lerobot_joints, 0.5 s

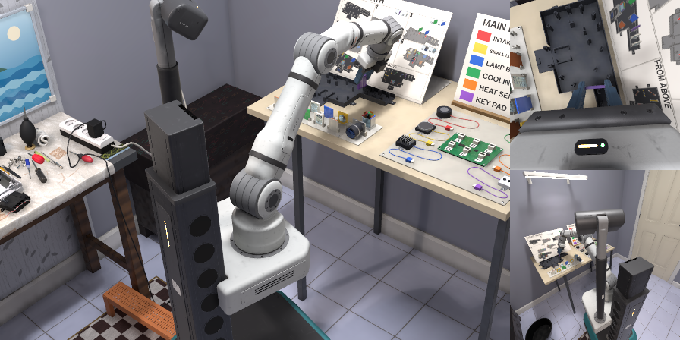R joints -17 37 70 29 70 -88, 659 275 872, -5 46 -89, 99 10 0, 35. Torso joints 273. Base. Camera -691 -1309 1968, 41 71 -57, 84 -54 -7
{"j1.pos": -16.6, "j2.pos": 36.9, "j3.pos": 70.3, "j4.pos": 28.5, "j5.pos": 69.8, "j6.pos": -88.5, "grip.pos": 32, "t1.pos": 273.0, "forward.pos": 0.0, "left.pos": 0.0, "turn_left.pos": 0.0}

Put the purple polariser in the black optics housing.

{"j1.pos": -14.8, "j2.pos": 43.4, "j3.pos": 60.7, "j4.pos": 28.1, "j5.pos": 77.4, "j6.pos": -96.2, "grip.pos": 27, "t1.pos": 273.0, "forward.pos": 0.0, "left.pos": 0.0, "turn_left.pos": 0.0}
